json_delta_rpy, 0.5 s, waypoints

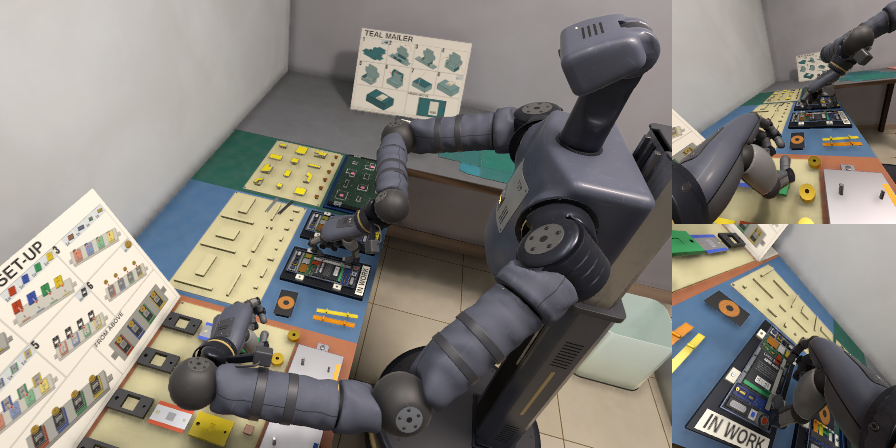R 453 41 31, 2 -10 -100, 100 2 1, 34, tips 15 13 110, 15 81 112, 6 43 71, -10 40 62, -22 41 56. L 520 308 70, -34 -53 -78, -43 82 -38, 4, tips 18 -34 107, 18 -61 108, 6 -43 73, -10 -40 66, -21 -39 59. Base. Camera 330 800 790, 13 -75 -65, -96 -25 10

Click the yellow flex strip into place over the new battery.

{"right": {"position": {"x": -39.0, "y": 107.7, "z": -1.4}, "rotation": {"roll": 3.2, "pitch": 0.3, "yaw": 5.9}, "grip": 0.37, "thumb": {"thumb_x": 0.0, "thumb_y": -0.1, "thumb_z": 0.1}, "index": {"index_x": 0.3, "index_y": 0.3, "index_z": 0.2}, "middle": {"middle_x": 0.0, "middle_y": 0.0, "middle_z": 3.0}, "ring": {"ring_x": 0.0, "ring_y": 0.7, "ring_z": 3.6}, "little": {"little_x": 0.9, "little_y": -2.0, "little_z": 4.2}}, "left": {"position": {"x": -0.1, "y": 0.3, "z": -0.4}, "thumb": {"thumb_x": 0.0, "thumb_y": 0.0, "thumb_z": -0.1}, "index": {"index_x": -0.2, "index_y": 0.3, "index_z": -0.1}, "middle": {"middle_x": -0.4, "middle_y": -0.5, "middle_z": -0.6}, "ring": {"ring_x": 0.0, "ring_y": 0.3, "ring_z": -0.3}, "little": {"little_x": 0.1, "little_y": -0.3, "little_z": -0.4}}}
